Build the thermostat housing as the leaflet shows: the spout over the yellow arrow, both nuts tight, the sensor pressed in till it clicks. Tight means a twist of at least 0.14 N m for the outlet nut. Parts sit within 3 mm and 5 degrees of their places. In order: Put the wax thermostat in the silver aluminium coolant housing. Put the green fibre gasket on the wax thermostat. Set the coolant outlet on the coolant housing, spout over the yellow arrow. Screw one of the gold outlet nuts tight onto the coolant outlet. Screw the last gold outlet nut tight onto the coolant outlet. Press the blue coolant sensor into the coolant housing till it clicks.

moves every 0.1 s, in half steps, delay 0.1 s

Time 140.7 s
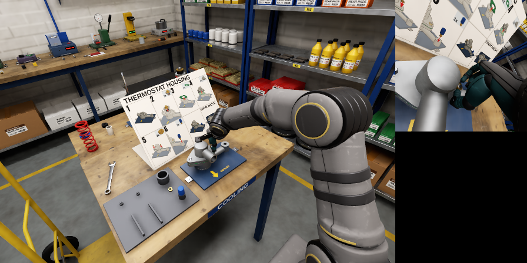C536 R510632406500600500484500599011t514523591i514556592m505536562e554547322

R489438491500490500500
R479422480500478500500
R467426466500460500500
R457448455500442500500
R452472449500428500500
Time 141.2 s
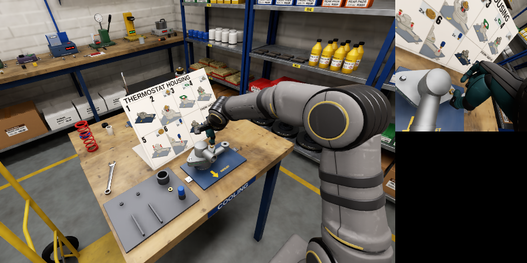C536 R507620403500600500474500596012t514522591i514556592m505536562e557544318

R446490446500420500500
R444502447499416502500e553520533
R444510447499416502500e557532549
R445516448499416502500
R445520448499416502500
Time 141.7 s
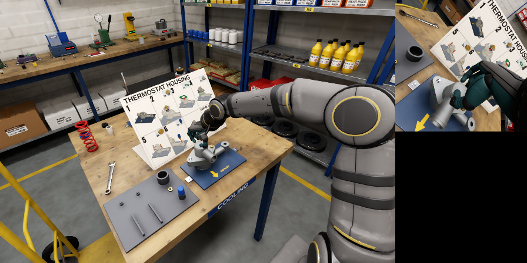C536 R496618391501600500426500568012t514522591i514556592m505536562e566546320

R444528447499414502500
R445532445499414502500
R445538445499416502500
R443542444499416502500
R443548444500420500500
